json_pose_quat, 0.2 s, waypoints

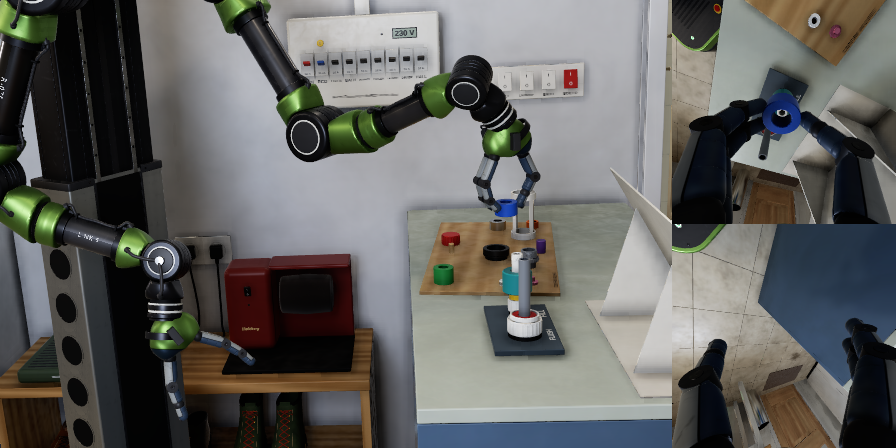R 296 -145 834, 47 28 -83, 42 76 50, 126, tips 0 -75 146, 12 74 147, -12 74 147. L 656 291 1100, 0 1 -100, 66 76 0, 34, tips 0 25 145, 12 -27 147, -12 -26 146. Base. Camera 1333 -1200 1500, -56 79 -26, 82 57 -5
{"right": {"position": [0.296, -0.145, 0.834], "rotation": [0.195, 0.275, 0.917, 0.213], "gripper": 0.126, "thumb": [0.000, -0.075, 0.146], "index": [0.012, 0.074, 0.147], "middle": [-0.012, 0.074, 0.147]}, "left": {"position": [0.656, 0.291, 1.100], "rotation": [0.002, -0.350, -0.937, -0.003], "gripper": 0.034, "thumb": [0.000, 0.025, 0.145], "index": [0.012, -0.027, 0.147], "middle": [-0.012, -0.026, 0.146]}, "base": [0.000, 0.000, 0.000]}

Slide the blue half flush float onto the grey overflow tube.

{"left": {"position": [0.697, 0.231, 1.110], "rotation": [0.002, -0.412, -0.911, -0.001], "gripper": 0.019, "thumb": [0.000, 0.014, 0.142], "index": [0.012, -0.018, 0.145], "middle": [-0.012, -0.018, 0.145]}}
